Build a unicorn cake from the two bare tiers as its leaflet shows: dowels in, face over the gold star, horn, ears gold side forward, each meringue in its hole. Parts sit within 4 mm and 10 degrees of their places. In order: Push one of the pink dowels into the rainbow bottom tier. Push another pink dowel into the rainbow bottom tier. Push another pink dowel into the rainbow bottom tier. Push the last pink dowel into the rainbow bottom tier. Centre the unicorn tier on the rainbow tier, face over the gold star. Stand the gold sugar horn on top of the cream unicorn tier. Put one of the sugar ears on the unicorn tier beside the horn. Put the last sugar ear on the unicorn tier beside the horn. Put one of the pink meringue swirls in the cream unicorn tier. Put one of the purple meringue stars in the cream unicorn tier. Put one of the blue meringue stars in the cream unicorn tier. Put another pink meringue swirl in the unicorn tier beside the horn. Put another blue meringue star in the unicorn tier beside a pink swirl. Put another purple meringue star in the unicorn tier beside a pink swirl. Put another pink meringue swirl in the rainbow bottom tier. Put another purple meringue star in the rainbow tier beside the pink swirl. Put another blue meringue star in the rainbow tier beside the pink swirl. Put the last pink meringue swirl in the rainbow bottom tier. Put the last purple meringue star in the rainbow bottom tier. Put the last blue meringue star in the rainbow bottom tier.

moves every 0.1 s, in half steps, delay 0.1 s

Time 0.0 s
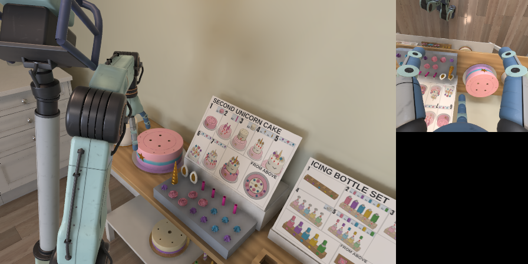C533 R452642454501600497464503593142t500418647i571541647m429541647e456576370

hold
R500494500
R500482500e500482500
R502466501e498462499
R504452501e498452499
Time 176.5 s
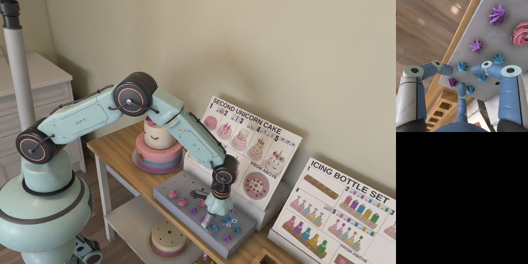C533 R532705415500600500570500572036t500474632i522513632m478513632e464591427

hold
R500504500t500501500
R502520501t500503499i497498499m502498499
R503540503t500503500i498499500m502499500
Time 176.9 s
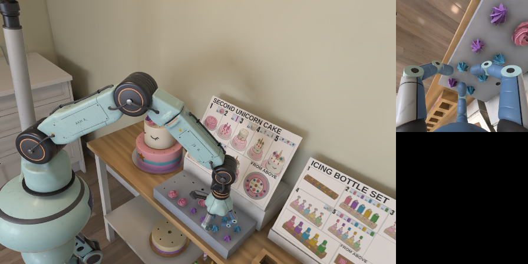C533 R532706415500600500570500572035t500474632i522513632m478513632e464591427

R503546503i498499499m502499499
R502540501t500499501i501500501m499501501
R500522500t500501499i498499499m502499499
Rt500499500i501500501m499500501
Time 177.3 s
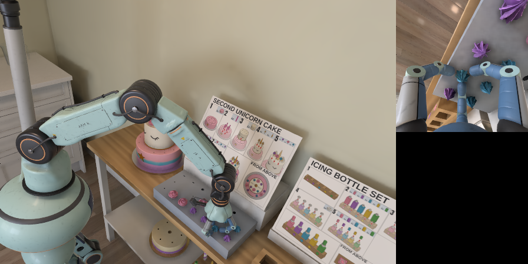C533 R533714415500600500570500572031t500477632i521512631m480512631e467596427

Rt500501500i498499500m502499500
R500504500t500502500i497498499m503498499
hold
Rt500502500i497498499m503498499
hold
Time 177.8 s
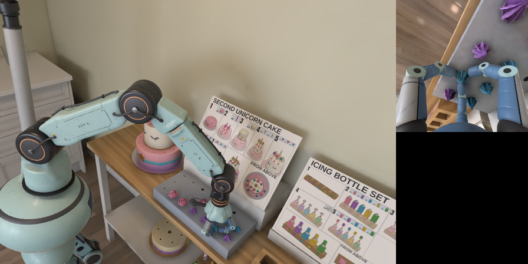C533 R533714415500600500570500572025t500479631i518510630m482510630e467596427

Rt500502501i498499500
Rm502499500
Ri498499500
R502500501t500502500i497498499m503498499
R502480501
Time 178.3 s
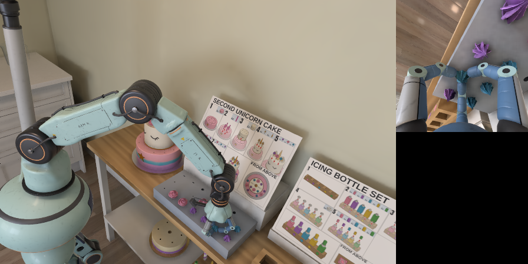C533 R533714415500600500570500572023t500480631i517510631m483510631e467596427

R500454500
R497424503
R492406512
R479402538502498501500
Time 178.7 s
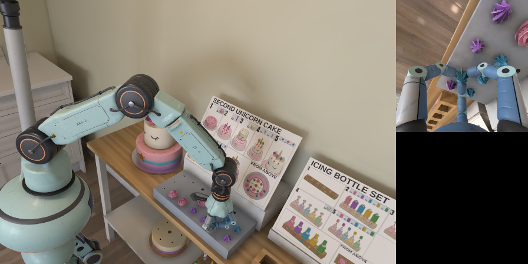C533 R533705415501600500570500572022t500480632i517510631m483509631e464591428

R461412564502496501500
R447432583502494501500
R439450595504494501500
R437460603503494503500
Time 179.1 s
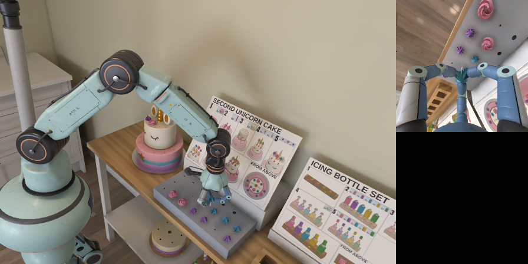C533 R525686428501600501568498574022t500480632i517510631m483509631e453576434

R434462606503494503500
R434464606504494501500
R435466604506494502500
R435466604506494502500
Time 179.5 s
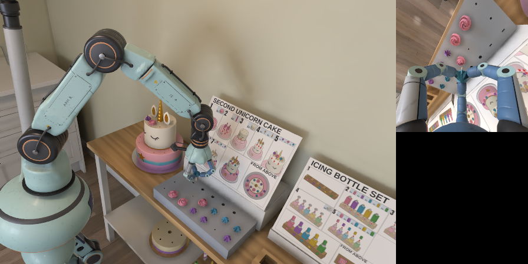C533 R511678450501600503564497576022t500480632i517510631m483509631e440566444

R435466604504494501500
R437466605504494501500
R437464605506492502500
R434464606506492502500
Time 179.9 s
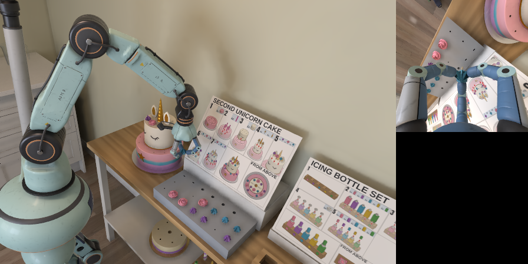C533 R497670473501600506561495579022t500480632i517510631m483509631e428559450

R434464606506494502500
R434466606506494502500
R435468604504494501500
R437470603504494501500
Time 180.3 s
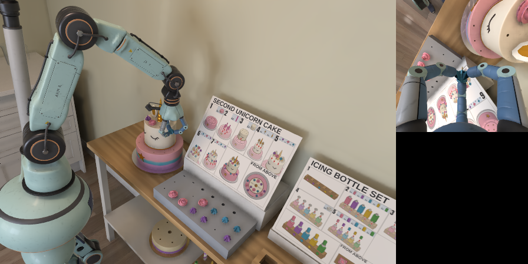C533 R483663495500600509557493582022t500480632i517510631m483509631e418556454

R441480596506494502500
R460506568
R481526536
R496524515t500503498i498499499m502499499
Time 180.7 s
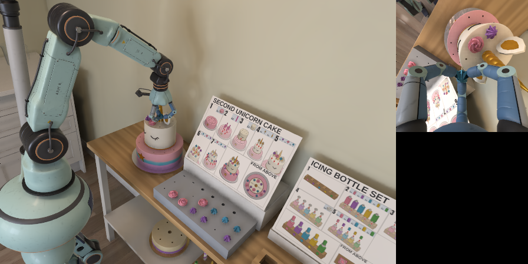C533 R471659514500599511554491584022t500480632i517510631m483509631e414555458

hold
hold
hold
R498508501
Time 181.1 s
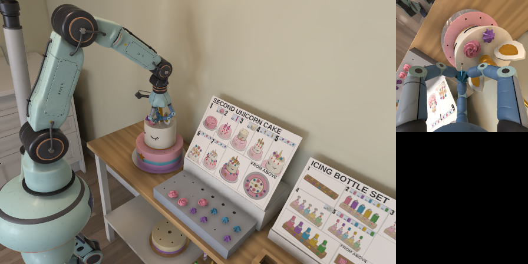C533 R471662516500599511554491584022t500480631i517510631m483510631e416556459

R496516501
R498516501
R501512502
R503510503
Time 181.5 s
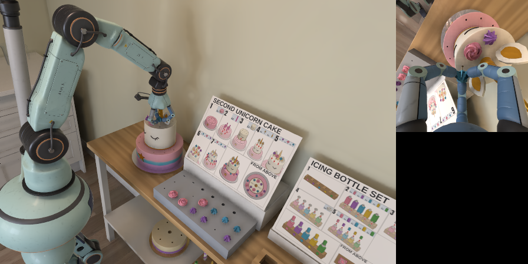C533 R470665516499599511554491584022t500481631i517510631m483510631e416557460

R502508501
hold
R500502500
hold
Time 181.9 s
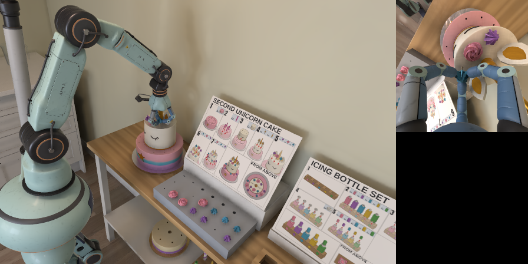C533 R471666517499599511554491584022t500481631i517510631m483510631e417557461

hold
R500506500
R500512500
R499514502
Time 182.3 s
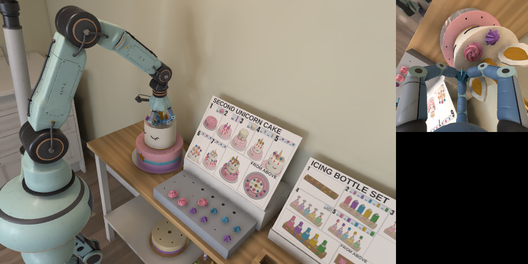C533 R471667517499599511554491584022t500481631i517510631m483510631e417557461

R499512502t500502499m502499500
R499508502t500501500i499499500m501500500
Rt500499500i501501500m499500500
Rt500497500i503502500m497501500
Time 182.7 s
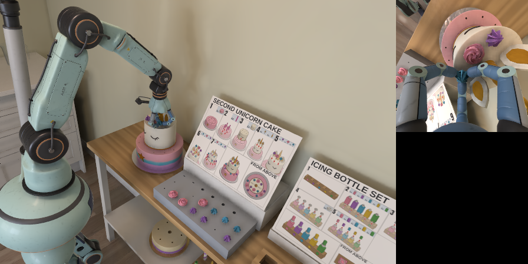C533 R471669517499599511554491584023t500480631i517510631m483510632e418558462

Rt500496500i503502500m497502500
hold
Rt500498500i502501500m498501500
Rt500498501i502501501m498501501
hold
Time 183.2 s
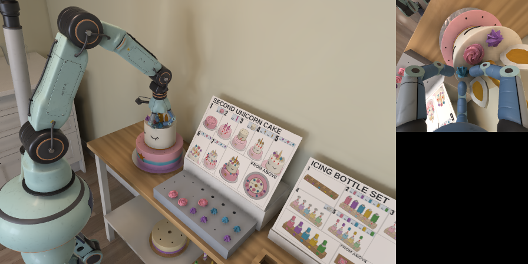C533 R471669517500599511554491584032t500476632i521512632m479512632e418558462

hold
R502480492500498500500
R506466481500494500500
R517482449498484499500
R531514415494474498500t500495500i505503500m495503500
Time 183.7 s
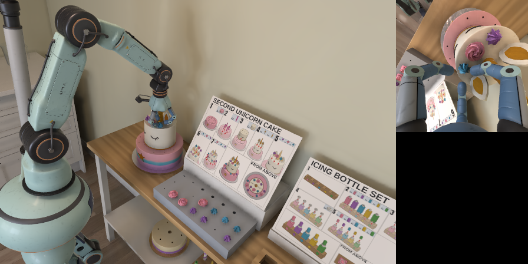C533 R471666515499599512552490585034t500475632i521513632m479512632e417557460

R538536396494470498500t500494500
R539546393494468500500
R537550392492466498500i502501500m498501500
R537550394492466498500
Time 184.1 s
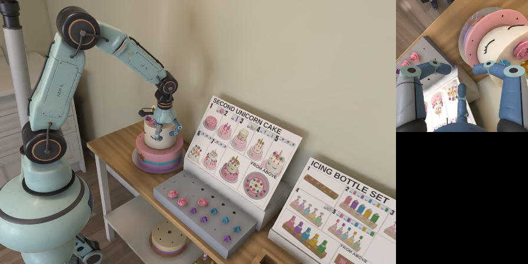C533 R478672495498600508533493594044t500469632i526515632m474515632e420557455

R537548394493468496500
R537552392493468496500
R537556394495468496500
R534564402495468496500
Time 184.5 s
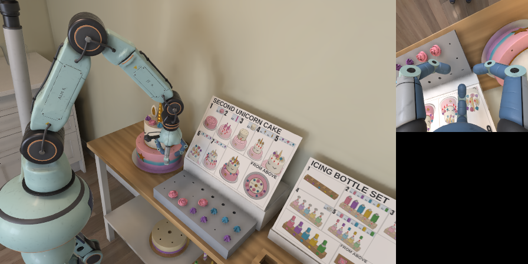C533 R486682472498600504509496600046t500469632i527516632m473515633e428560451

R528572425495476496500
R518578453495486496500
R507570475496492499500
R501554490
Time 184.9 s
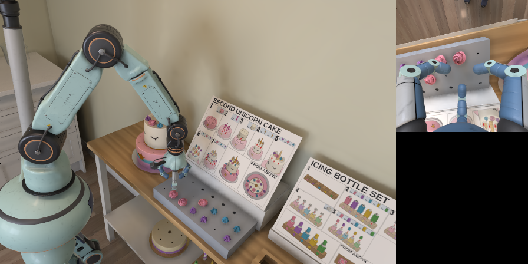C533 R492697455500600501491499600046t500469632i527516632m473515633e440566447

R501528498
hold
hold
hold
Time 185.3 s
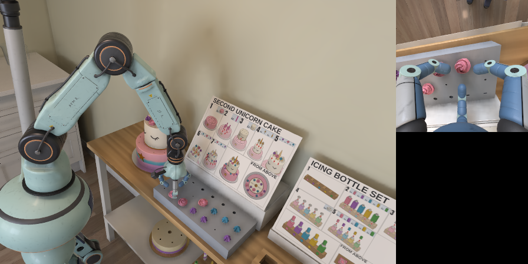C533 R493705454499600500490500599046t500469632i527516632m473515633e445570448

R500522500t500503500i498498500m502499500
R500542500t500501500i497498499m503498499
R500546500t500503500i498499500m502499500
R500538500501500498500i497498499m504498499
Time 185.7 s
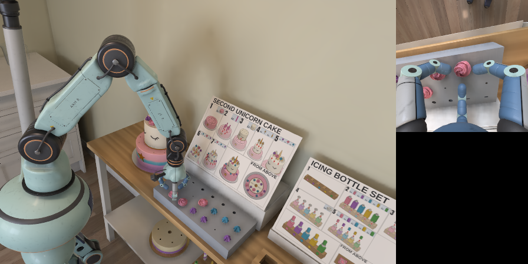C533 R492709454499600500490500599042t500470632i525515632m475515632e448573448

R498522499i500500501m500500501
R498508499
Rt500504501i497498501m503498501
hold
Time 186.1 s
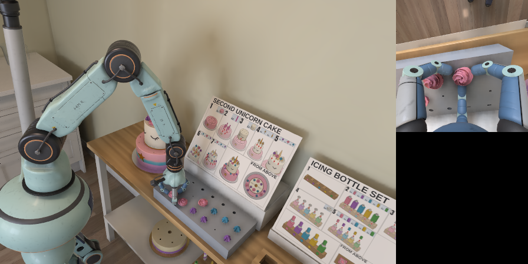C533 R492714454500600500490500599038t500472632i523514632m477513632e451576449

Rt500504501i496498501m504498501
Rt500499500i500500501m500500501
Rt500500499i497499499m502498499
Rt500502498i496497497m504497497
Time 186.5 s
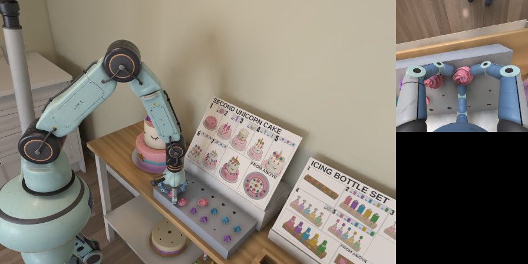C533 R492714454500600500490500599032t500476633i521512633m479512633e451576449

Ri496498498m504498498
Rt500503499i496498498m504498498
Ri496498499m504498499
hold
hold
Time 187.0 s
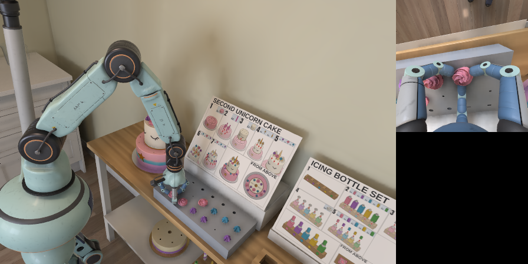C533 R492714454500600500490500599031t500476632i520512632m480511632e451576449

R500480500
R500454500
R499424502500502500500
R499406510500506500500
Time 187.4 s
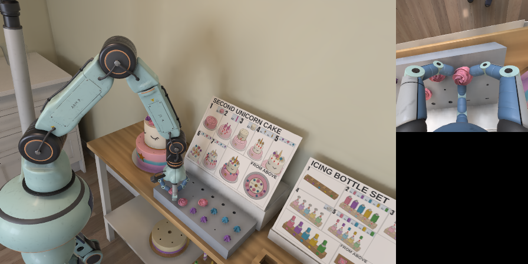C533 R492708454500600500490500599031t500476632i520512632m480511632e448573448

R497396532498518499500
R493396554498532499500i497496498
R489406576498546499500
R486418592500556500500
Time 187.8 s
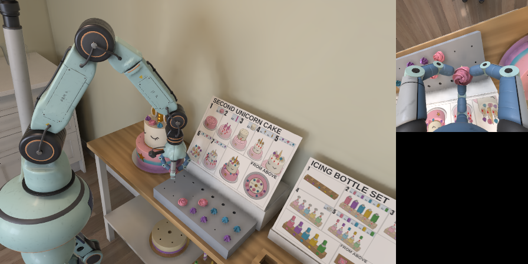C533 R491685462502600499508501600031t500476632i521512632m481511632e433562449

R488426601500562500500
R487428602500562500500
R485430604500562500500
R484430606500564500500
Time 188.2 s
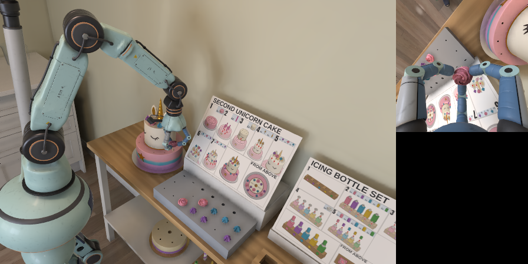C533 R488669484502600497551501586031t500476632i521511632m481511632e423558453

R486430606498564499500
R486430608498564501500
R486432606499564502500
R487432604500564500500
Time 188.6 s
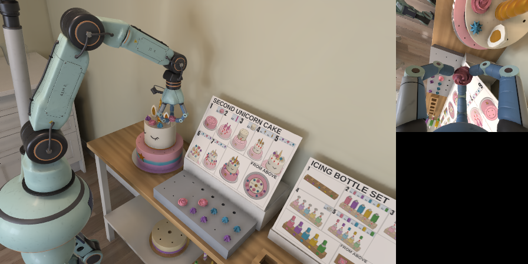C533 R485653506500600495585503553031t500475632i521511632m481511632e421558460

R485432604500564500500
R485436604499562502500
R485454604499562502500
R485482602500562500500
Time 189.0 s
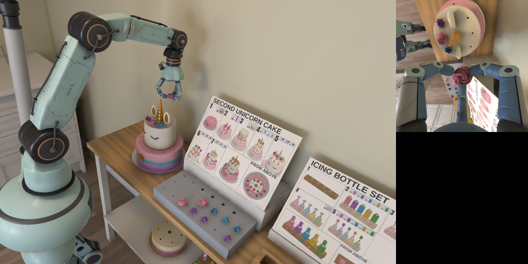C533 R481638529498600494600503508031t500475632i521511632m481511632e423562469

R488532571500546500500
R491574537500524500500i496497498m502497498
R496594513502510501500
R498592501
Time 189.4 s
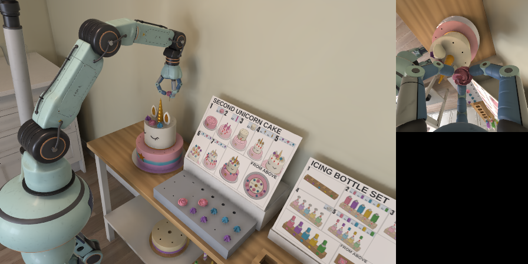C533 R479647542496600494598503479031t500475632i521511632m480511632e426569479

R497574497
R496556499500500500500
R498530499
hold
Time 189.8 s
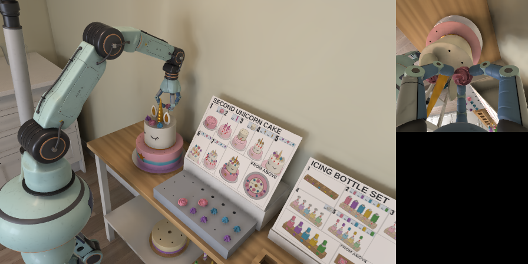C533 R478662542495600494598503479031t500475632i521511632m480510632e429572482

hold
hold
R500508500
R500516500
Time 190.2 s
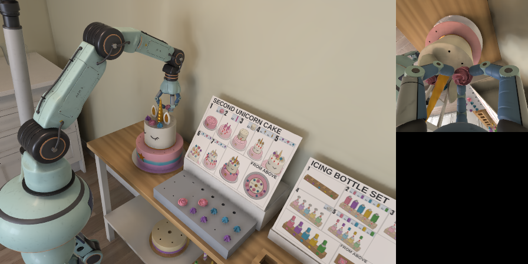C533 R478662541496600495598503479031t500475632i521511632m480510632e429572482

R500516500
R501512498
R501510498
R501508498
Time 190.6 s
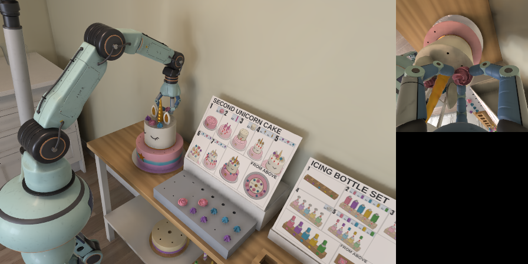C533 R478665541496600495598503479031t500475632i521511632m480510632e429573482

R501506498m503499499
hold
hold
hold
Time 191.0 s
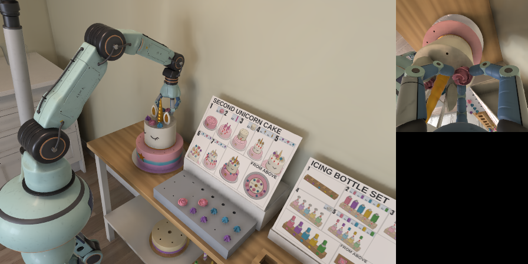C533 R479666541496600495598503479031t500476632i521511632m480511632e429573483

R498510499
R498520499
R500524500
R500522500t500502499i497497498m502499499
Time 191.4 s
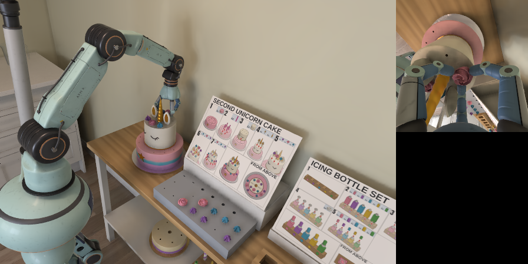C533 R478669541496600495598503479031t500476632i521511632m480511632e430573483

R499514498t500501500i499499500m501500500
Rt500499500i501501500m499501500
R500500500t500497500i503502500m497502500
Rt500495500i504503500m495502500
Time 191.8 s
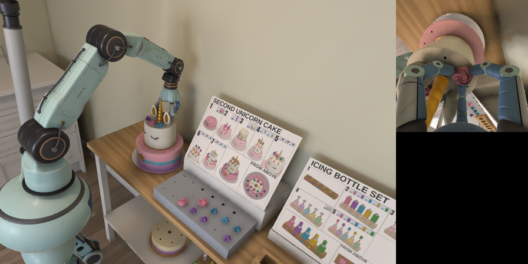C533 R478672541496600495598503479033t500474632i522512633m479512632e430574484

Rt500495500i504503500m495503500
Rt500497500
hold
hold
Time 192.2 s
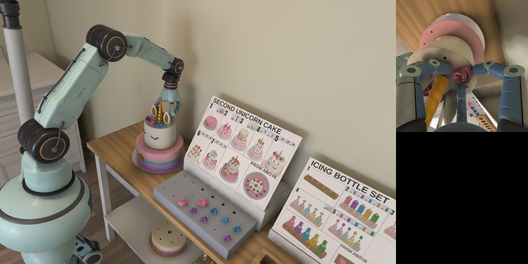C533 R478672541496600495598503479044t500469632i526515632m474515632e430574484

hold
R502474501t500503500i496498500m503498500
R501444502
R501410502t500504500m503499500
R503386503i498499499m502499499
